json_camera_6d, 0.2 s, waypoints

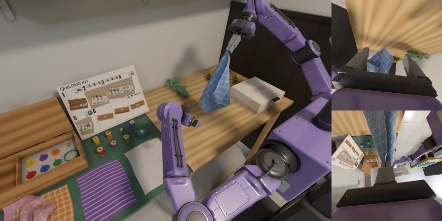R 284 -271 727, -49 86 11, 70 47 -54, 2. L 112 40 775, 47 16 87, -76 -43 49, 94. Base. Camera 717, -2 -74 -67
{"right": {"position": [0.284, -0.271, 0.727], "rotation": [0.522, 0.188, 0.832, 0.695, 0.471, -0.543], "gripper": 0.002}, "left": {"position": [0.112, 0.040, 0.775], "rotation": [-0.448, 0.890, 0.082, -0.759, -0.427, 0.491], "gripper": 0.094}, "base": [0.000, 0.000, 0.000]}

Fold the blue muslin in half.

{"right": {"position": [0.285, -0.271, 0.727], "rotation": [0.520, 0.181, 0.835, 0.699, 0.471, -0.538], "gripper": 0.003}, "left": {"position": [0.111, 0.040, 0.775], "rotation": [-0.449, 0.890, 0.077, -0.759, -0.425, 0.493], "gripper": 0.094}, "base": [0.000, 0.000, 0.002]}
